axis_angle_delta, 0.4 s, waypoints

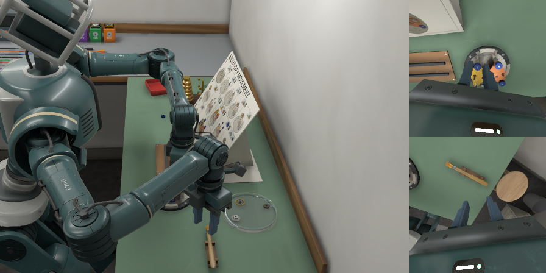R 400 -369 141, 0 0 -100, 56 -83 0, 40. L 388 -75 55, 0 0 -100, -37 -93 0, 23. Base. Camera 201 -1179 935, 18 82 -55, 98 -19 5

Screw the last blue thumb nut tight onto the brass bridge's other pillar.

right position: 0.0 0.0 0.0
left position: 0.0 0.0 0.4; rotation: -0.21 0.07 0.98 0.2; gripper: 2.3
base: 0.0 0.0 0.0
